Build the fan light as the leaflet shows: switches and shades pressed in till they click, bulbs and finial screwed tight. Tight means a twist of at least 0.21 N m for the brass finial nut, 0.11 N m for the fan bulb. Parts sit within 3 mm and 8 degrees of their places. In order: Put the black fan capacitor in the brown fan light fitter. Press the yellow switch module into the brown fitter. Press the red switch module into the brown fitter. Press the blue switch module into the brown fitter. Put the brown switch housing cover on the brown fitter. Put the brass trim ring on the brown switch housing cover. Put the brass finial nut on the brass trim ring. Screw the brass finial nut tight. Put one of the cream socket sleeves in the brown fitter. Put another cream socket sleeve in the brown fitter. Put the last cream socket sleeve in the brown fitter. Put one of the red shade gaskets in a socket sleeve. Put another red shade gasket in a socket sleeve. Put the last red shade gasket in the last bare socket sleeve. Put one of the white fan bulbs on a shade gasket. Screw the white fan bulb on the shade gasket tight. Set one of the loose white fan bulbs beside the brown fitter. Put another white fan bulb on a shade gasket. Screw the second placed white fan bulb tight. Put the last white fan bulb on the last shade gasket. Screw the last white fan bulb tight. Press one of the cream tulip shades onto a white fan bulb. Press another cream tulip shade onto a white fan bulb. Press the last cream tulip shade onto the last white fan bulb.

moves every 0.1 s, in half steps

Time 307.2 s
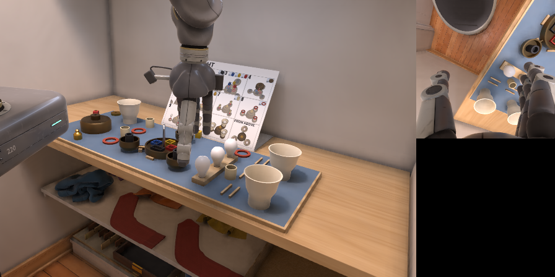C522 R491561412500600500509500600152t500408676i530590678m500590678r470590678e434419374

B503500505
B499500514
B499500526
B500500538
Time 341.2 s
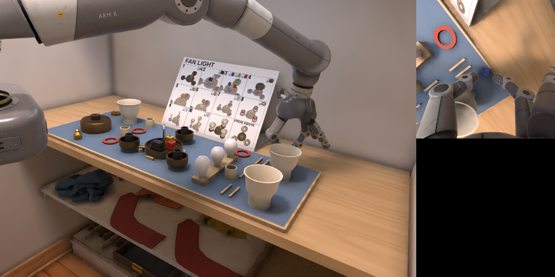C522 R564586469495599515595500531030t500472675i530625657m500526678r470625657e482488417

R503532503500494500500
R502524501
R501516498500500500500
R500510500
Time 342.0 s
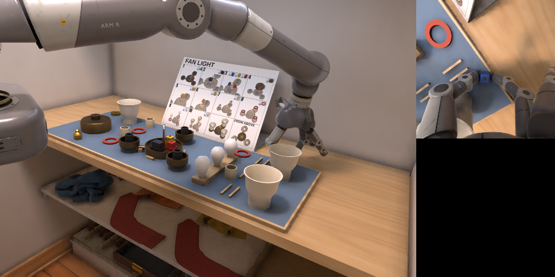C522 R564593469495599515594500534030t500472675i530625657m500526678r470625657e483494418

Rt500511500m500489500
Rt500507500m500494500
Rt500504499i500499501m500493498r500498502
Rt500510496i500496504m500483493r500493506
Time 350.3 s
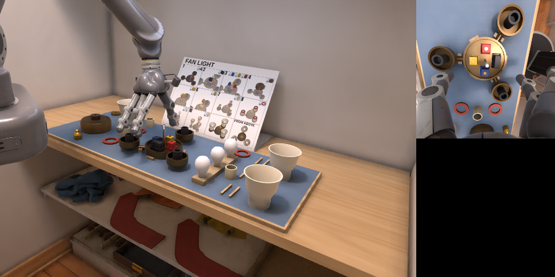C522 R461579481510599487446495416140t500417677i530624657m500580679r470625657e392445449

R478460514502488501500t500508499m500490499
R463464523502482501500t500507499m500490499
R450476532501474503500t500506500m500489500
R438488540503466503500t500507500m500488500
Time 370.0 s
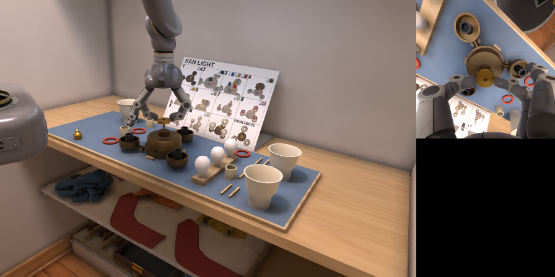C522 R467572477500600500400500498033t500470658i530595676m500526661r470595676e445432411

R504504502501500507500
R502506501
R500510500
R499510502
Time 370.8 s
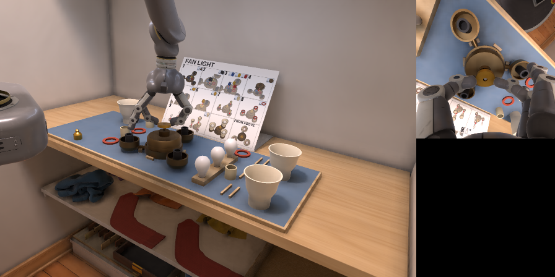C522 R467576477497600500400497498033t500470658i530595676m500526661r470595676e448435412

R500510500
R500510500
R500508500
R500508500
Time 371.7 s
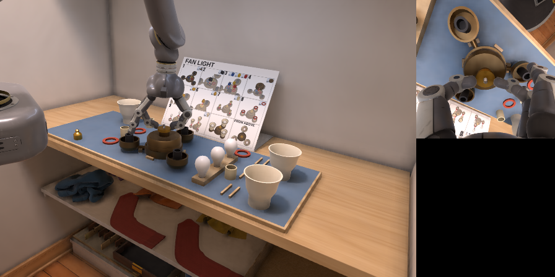C522 R467579477497600500400497498033t500470658i530595676m500526661r470595676e449436413

R500492500t500499500m500501500
R500486500t500497500m500503500
R500478500t500496500m500504500
R500472500t500496500i500514493m500506500r500514493
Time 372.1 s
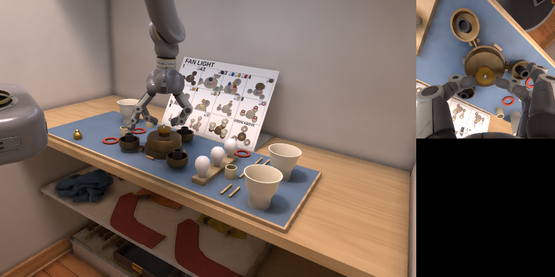C522 R467575477497600501400497498039t500467658i530595676m500529661r470596676e448435412

R500478500i500517491r500520489
R500488500i500517490r500520488
R500496500i500516489r500514490
Ri500513490m500500499r500510492
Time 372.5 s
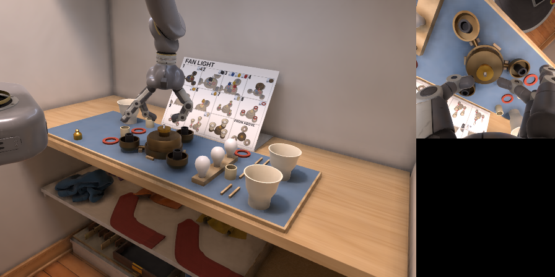C522 R467573477497600500400497498044t500466658i530615665m500533661r470617664e447433410

Ri500509493r500507494
hold
Rt500505500i500502498m500496500r500502498
R493496501i500501499m500495500
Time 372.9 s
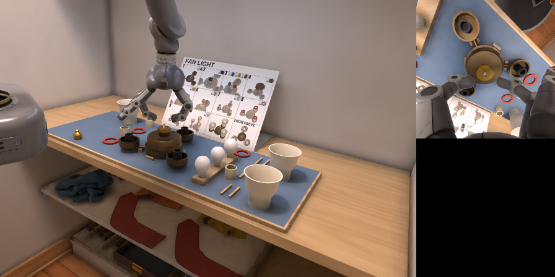C522 R467573477497600500400497498040t500467658i530623658m500531660r470624658e447433411

R478492505t500502500m500499500r500501499
R446486512t500503499i500501499m500497499r500499501
R411482521501496498500t500501500i500502498m500498500r500501499
R381486529499494497500t500501499m500497499r500499501
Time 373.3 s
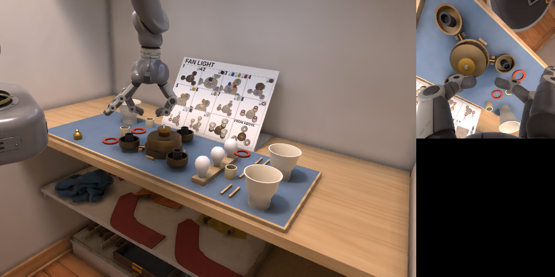C522 R456570480498600501400498497035t500470658i530622660m500528659r470624658e441430411

R361496535499494497500t500502499i500499501m500495499r500495504
R351514537500494500500t500501500i500503497m500499500r500500499
R349528536500494500500i500504496m500501501r500502498
R352548535500494500500i500504496
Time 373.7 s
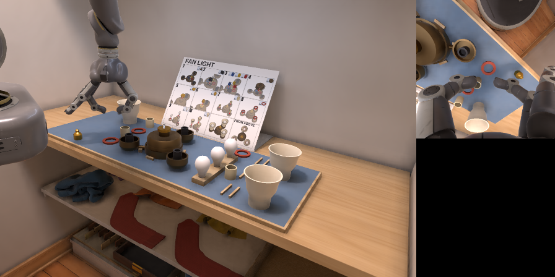C522 R419574488499600500400499492032t500471658i530622660m500526660r470624657e429430421

R359562534500496500500i500504496
R376562531501496498500i500505496
R396554525501494498500i500503497
R433536516502496501500i500503497
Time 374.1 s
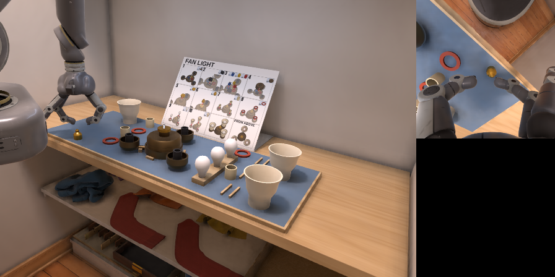C522 R393587494501600499401501488033t500471658i530624658m500527660r470625656e418438439

R468520507i500501499
R492506503
hold
R500500500
hold
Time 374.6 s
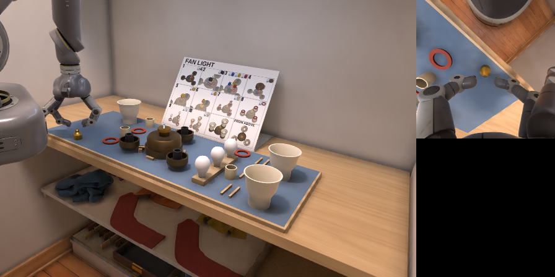C522 R391588495500600500401500488033t500471658i530625657m500527660r470625656e416440441

hold
R501514498
R501528498
R500532500
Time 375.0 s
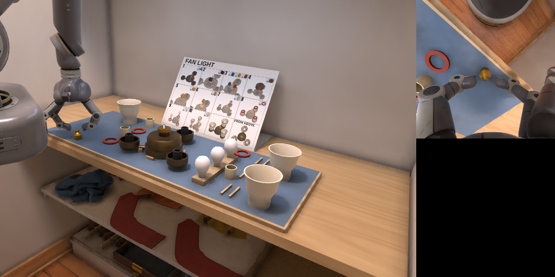C522 R391592495500600500401500488033t500471658i530625657m500527660r470625656e415442443

R500528500
R500520500
R500512500
hold
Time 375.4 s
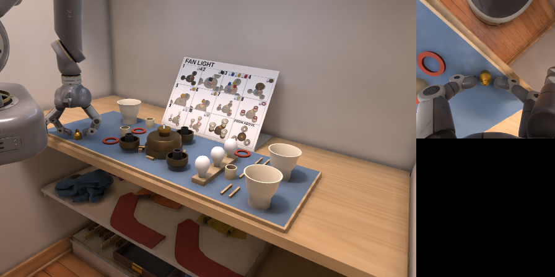C522 R391596495500600500401500488033t500471658i530625657m500527660r470625656e415444446

hold
hold
Rt500505500m500495500
hold
Rm500495500
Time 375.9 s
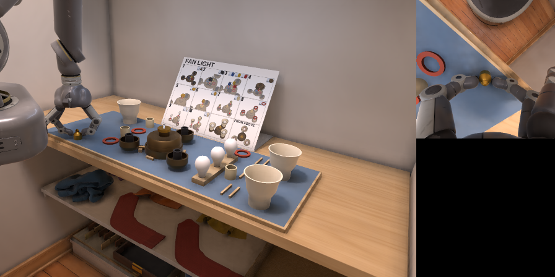C522 R391596495500600500401500488025t500474658i530625657m500523660r470625656e415444446

Rt500503500m500495500
Rt500503500m500495500
Rt500503500m500495500
Rt500500499m500498499
Rt500503497i500495504m500493496r500495504
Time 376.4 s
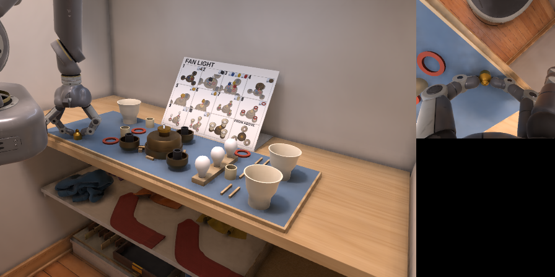C522 R391596495500600500401500488020t500476658i530625657m500519660r470625657e415444446

Rt500506496i500493506m500488494r500493506
Rt500508496i500493506m500487493r500493506
R501498498t500509496i500492506m500485493r500492506
R503492499t500510496i500492506r500492506
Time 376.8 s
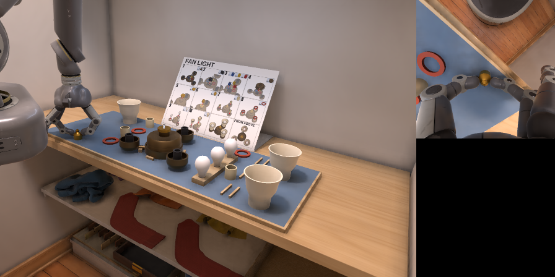C522 R391596495500600500401500488020t500476658i530617663m500519660r470617663e415444446

R512474499500498500500i500492506r500492506
R529446494500494500500i500492505r500492505
R558422485500490500500i500492505r500492505e532450435
R590408476500484500500i500492505r500492505e544444414
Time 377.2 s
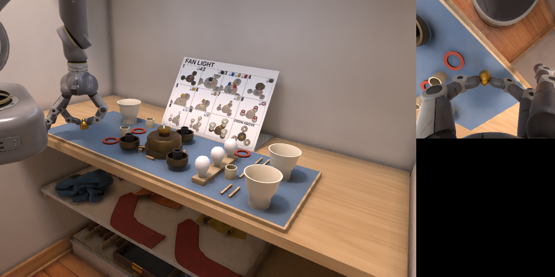C522 R400583492500600501402500482020t500476658i530606671m500519660r470606671e419437437

R614408473500480500500i500492505r500492505e550450406
R629422469497476501500r500492504e550462411
R635444465497474501500
R637470466498476499500
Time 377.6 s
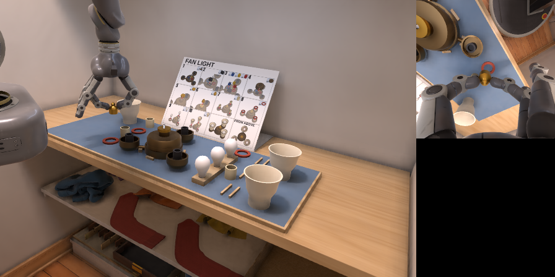C522 R429567486500600501407500464020t500476658i530599675m500519660r470597675e430428418

R639490467498476499500r500497501
R639502467498476499500
R630508467500478500500
R609512473500480500500
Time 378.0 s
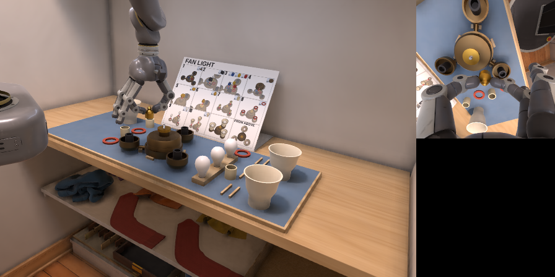C522 R458568479499600500415499448020t500476658i530599675m500519660r470595676e442430409

R580514480499484497500
R547510489499492497500
R520504494
R505500498
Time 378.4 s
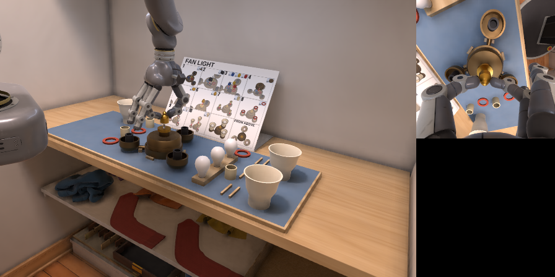C522 R467570476500600500418500443020t500476658i530599675m500519660r470595676e448433407

R500500500
hold
hold
hold
R500500500500498500500
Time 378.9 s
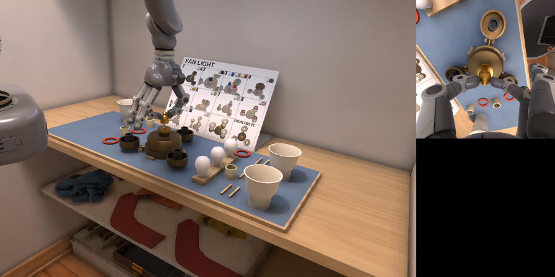C522 R467570477500600500418500443020t500476658i530599675m500519660r470595676e448433407

R497502503
R497506503
R499508502
R500510500
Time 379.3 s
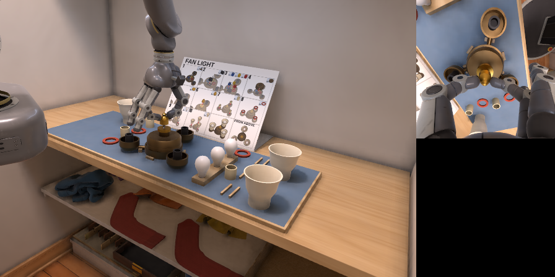C522 R467572477500600500418500442020t500476658i530599675m500519660r470595676e449434408

R500510500
R500508500
R500508500
R500508500
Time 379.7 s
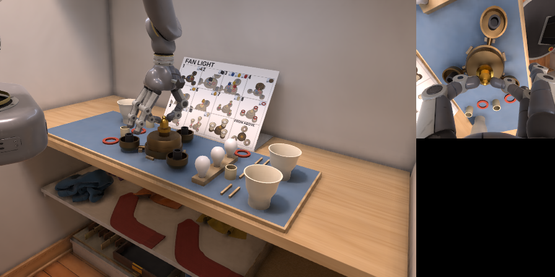C522 R467573477500600500418500442019t500477658i530599675m500519660r470595676e450435409

hold
R500500500
hold
hold
hold
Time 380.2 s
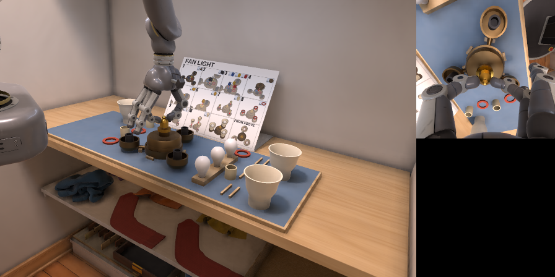C522 R467573477500600500418500442019t500477658i530599675m500519660r470595676e449435409

hold
hold
R499500502500518500500
R501500503500540500500
R501500503500570500500
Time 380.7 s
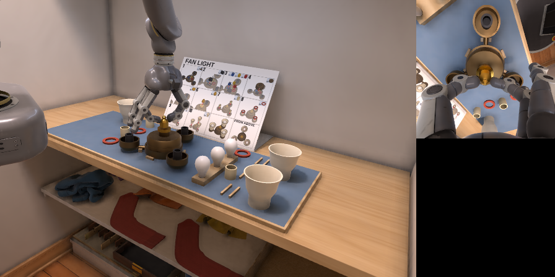C522 R467573477500600500408500462019t500477658i530599675m500519660r470595676e448434410

R501500503500596500500
R501500503500606500500
R503500503500608500500
R503500503500608500500
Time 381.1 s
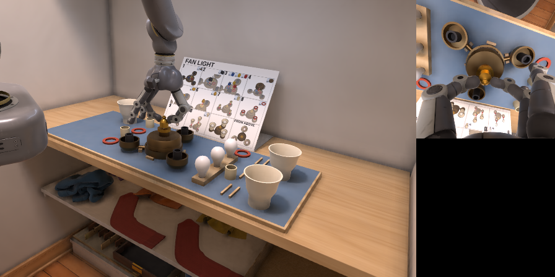C522 R467574477500600500409500542019t500477658i530599675m500519660r470595676e443433414

R502500501500608500500
R502500501500610500500
R502500501500612500500
R502500501501614498500
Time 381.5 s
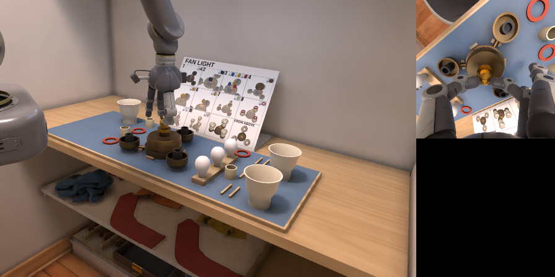C522 R468574477500600500473500596019t500476658i530599675m500519661r470595676e437432418

R502500501501614498500
R503500499500614500500
R501500498500614500500
R500500500500614500500
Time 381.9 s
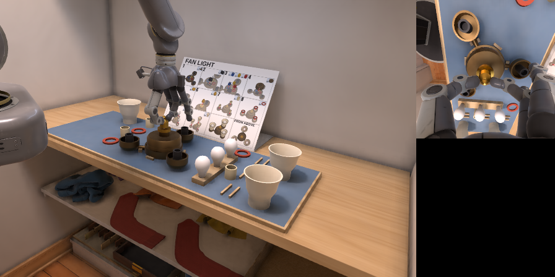C522 R468574477500600500558500581019t500476658i530599675m500519661r470595676e430431423

R500502500500612500500
R498500499500612500500
R498500499501614498500
R498500499501614498500e461504528
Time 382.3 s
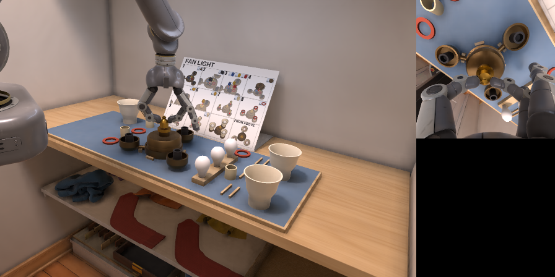C522 R468574476500600500600500506019t500476658i530599675m500519661r470595676e424431427

R497500501500614500500
R497502501500614500500
R497500501500612500500
R497500503498612499500
